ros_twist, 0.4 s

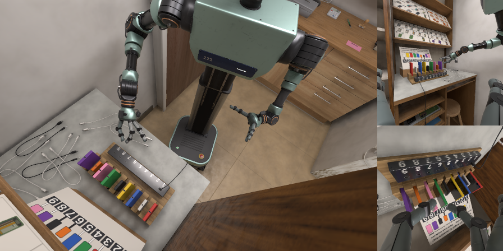R 451 -320 1035, 81 22 -54, 2 92 40, 61, tips 0 -16 145, 12 103 128, -12 21 147. L 164 169 1045, 56 -80 20, -81 -58 -5, 126, tips 0 96 132, 12 -103 128, -12 -103 128. Base. Camera 673 -34 1848, -44 -3 -90, -32 94 12

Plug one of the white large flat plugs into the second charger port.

right_twist: {linear: {x: -0.002, y: -0.127, z: -0.076}, angular: {x: 0.81, y: 0.32, z: -0.99}}
right_gripper: {position: 0.061}
right_thumb: {thumb_x: 0.000, thumb_y: 0.000, thumb_z: 0.000}
right_index: {index_x: 0.000, index_y: 0.000, index_z: 0.000}
right_middle: {middle_x: 0.000, middle_y: 0.000, middle_z: 0.000}
left_twist: {linear: {x: 0.000, y: 0.000, z: 0.000}, angular: {x: 0.00, y: 0.00, z: 0.00}}
left_gripper: {position: 0.126}
left_thumb: {thumb_x: 0.000, thumb_y: 0.000, thumb_z: 0.000}
left_index: {index_x: 0.000, index_y: 0.000, index_z: 0.000}
left_middle: {middle_x: 0.000, middle_y: 0.000, middle_z: 0.000}
cmd_vel: {linear: {x: 0.000, y: 0.000}, angular: {z: 0.000}}
